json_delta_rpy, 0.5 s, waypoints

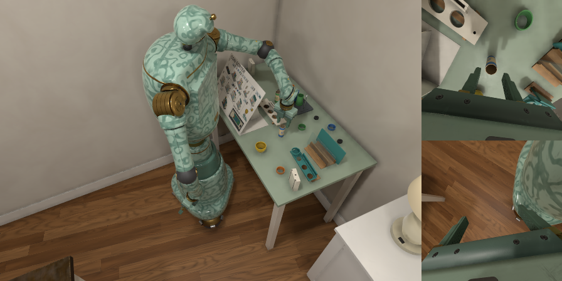R 22 -298 509, -41 -5 -91, 20 97 -15, 110. L 476 142 870, 0 0 -100, 90 -45 1, 48. Base. Camera 497 -907 1956, -26 59 -77, 95 31 -8

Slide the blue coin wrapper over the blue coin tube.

{"left": {"position": {"x": -0.5, "y": 3.2, "z": -28.8}}, "base": {"forward": 0.1, "left": 0.1, "turn_left": 0.0}}
